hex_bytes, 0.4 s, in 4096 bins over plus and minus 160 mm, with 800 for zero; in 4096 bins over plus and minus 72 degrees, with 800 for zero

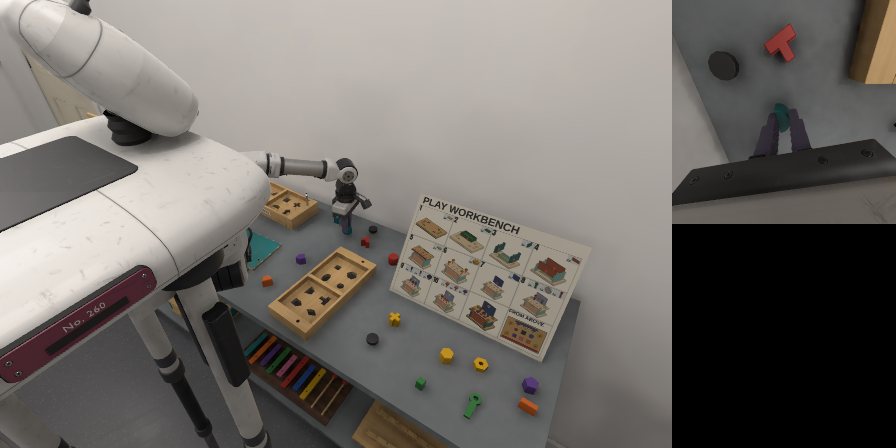R 16 792 1019, 0 100 0, -46 0 -89, 16. Base. Camera 1651, -2 61 80, 100 3 0

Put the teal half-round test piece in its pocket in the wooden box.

6A57F24147FC7F464BEBA800800800
